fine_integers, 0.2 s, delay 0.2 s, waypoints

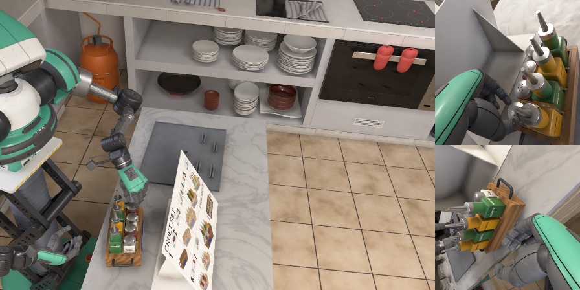R 323 -194 139, -2 100 -7, 68 -4 -74, 30, tips 15 24 125, 21 70 125, 4 69 125, -12 70 122, -28 72 109. L 426 3 130, -1 0 -100, -91 42 1, 11, tips 15 -28 124, 15 -65 125, 7 -43 74, -10 -40 66, -21 -39 60. Base. Camera 917 -818 1232, -19 73 -66, 94 32 9
32262,-19417,13909,-15539,-6207,-5496,3019,1474,2418,12453,2096,6950,12547,408,6926,12535,-1243,6985,12173,-2763,7204,10904,42591,311,12980,16853,-26437,-62,1122,1511,-2792,12392,1513,-6486,12526,670,-4343,7380,-951,-4022,6571,-2084,-3903,5963,0,0,0

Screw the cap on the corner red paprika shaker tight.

32244,-19378,13896,-15617,-6268,-5414,3026,1509,2375,12450,2094,6954,12545,408,6920,12538,-1245,6979,12176,-2751,7136,10894,42552,233,11817,11116,-29400,-198,1120,1514,-2830,12466,1515,-6534,12520,570,-4343,7480,-963,-4012,6476,-2105,-3875,5822,14,-6,-3
